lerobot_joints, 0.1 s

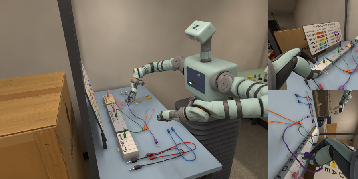R joints 36 69 -28 124 85 -59 -24, 484 -210 968, 56 -7 -82, 14 99 0, 4, tips 14 27 104, 13 50 105, 6 38 53. L joints 30 101 -29 124 133 -24 14, 440 241 1057, 1 -63 -77, -95 25 -21, 14, tips 13 -20 104, 13 -58 105, 5 -36 62. Torso joints 249. Base. Camera 768 889 1535, -26 -88 -40, -95 30 -5
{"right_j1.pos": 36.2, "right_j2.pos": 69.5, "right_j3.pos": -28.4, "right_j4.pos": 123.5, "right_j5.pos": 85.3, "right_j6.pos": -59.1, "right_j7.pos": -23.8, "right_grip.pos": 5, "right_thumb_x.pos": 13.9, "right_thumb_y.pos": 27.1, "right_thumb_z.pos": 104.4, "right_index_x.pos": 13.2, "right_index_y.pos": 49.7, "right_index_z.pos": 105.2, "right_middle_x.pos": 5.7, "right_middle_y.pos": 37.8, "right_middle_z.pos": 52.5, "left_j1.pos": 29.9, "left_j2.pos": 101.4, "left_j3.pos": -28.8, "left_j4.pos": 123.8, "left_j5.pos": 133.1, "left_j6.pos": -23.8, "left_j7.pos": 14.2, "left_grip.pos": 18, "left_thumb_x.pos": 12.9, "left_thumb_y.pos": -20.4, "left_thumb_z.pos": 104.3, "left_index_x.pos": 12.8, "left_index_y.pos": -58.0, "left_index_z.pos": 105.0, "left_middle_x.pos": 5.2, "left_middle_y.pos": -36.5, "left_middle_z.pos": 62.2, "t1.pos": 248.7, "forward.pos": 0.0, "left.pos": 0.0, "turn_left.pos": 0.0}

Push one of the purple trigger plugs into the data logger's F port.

{"right_j1.pos": 36.1, "right_j2.pos": 69.5, "right_j3.pos": -28.3, "right_j4.pos": 123.6, "right_j5.pos": 85.2, "right_j6.pos": -59.1, "right_j7.pos": -23.7, "right_grip.pos": 0, "right_thumb_x.pos": 12.9, "right_thumb_y.pos": 38.1, "right_thumb_z.pos": 101.4, "right_index_x.pos": 14.8, "right_index_y.pos": 38.9, "right_index_z.pos": 101.4, "right_middle_x.pos": 5.6, "right_middle_y.pos": 37.8, "right_middle_z.pos": 52.5, "left_j1.pos": 29.8, "left_j2.pos": 101.5, "left_j3.pos": -28.7, "left_j4.pos": 123.9, "left_j5.pos": 133.1, "left_j6.pos": -23.7, "left_j7.pos": 14.1, "left_grip.pos": 18, "left_thumb_x.pos": 13.0, "left_thumb_y.pos": -20.5, "left_thumb_z.pos": 104.3, "left_index_x.pos": 13.1, "left_index_y.pos": -58.3, "left_index_z.pos": 105.1, "left_middle_x.pos": 5.1, "left_middle_y.pos": -36.5, "left_middle_z.pos": 62.1, "t1.pos": 248.7, "forward.pos": 0.0, "left.pos": 0.0, "turn_left.pos": 0.0}
